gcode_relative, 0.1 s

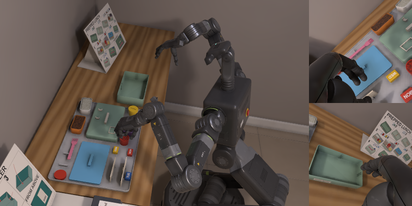R 432 -63 281, 0 0 -100, 100 0 0, 96, tips 15 -12 123, 21 106 124, 4 106 125, -13 107 122, -28 104 102. L 377 451 169, 0 0 -100, -98 -22 0, 28, tips 15 -25 124, 24 -67 126, 6 -68 125, -10 -40 66, -21 -39 60. Base. Camera -129 1528 1321, 27 -73 -62, -89 -44 12

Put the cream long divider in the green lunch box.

T2 G91 G1 X-8.0 Y16.1 Z-13.1 A-0.1 B0.0 C1.2 S23.2
T2 M100 (thumb) 0.5 -4.5 -0.9
T2 M100 (index) -0.5 3.5 -1.0
T2 M100 (middle) 0.0 2.8 -0.9
T2 M100 (ring) 0.0 0.0 -1.0
T2 M100 (little) -0.1 -0.5 -0.9
